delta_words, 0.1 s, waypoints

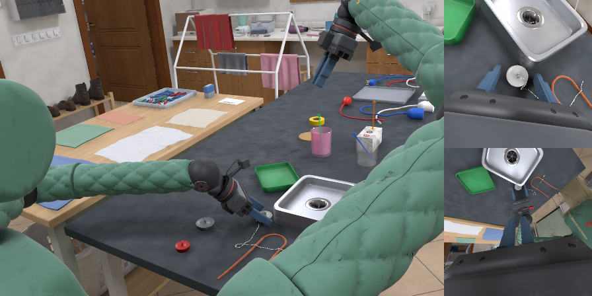R 212 282 1045, -50 86 -7, 14 0 -99, 13. L 48 629 1011, 69 71 13, 18 0 -98, 69. Camera 646, -4 39 92, 99 10 0

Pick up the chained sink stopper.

R right 0 tipaway 0 L right 0 close 8
